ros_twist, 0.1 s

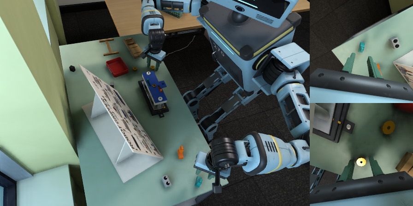R 415 -194 17, 0 0 -100, 52 -85 0, 43. L 520 443 93, 0 -1 -100, 69 -73 1, 36. Base. Camera 857 549 874, -32 -49 -81, -89 44 9

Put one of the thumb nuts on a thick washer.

right_twist: {linear: {x: 0.000, y: 0.000, z: 0.000}, angular: {x: 0.00, y: 0.00, z: 0.00}}
right_gripper: {position: 0.015}
left_twist: {linear: {x: 0.000, y: 0.000, z: 0.000}, angular: {x: 0.00, y: 0.00, z: 0.00}}
left_gripper: {position: 0.036}
cmd_vel: {linear: {x: 0.000, y: 0.000}, angular: {z: 0.00}}
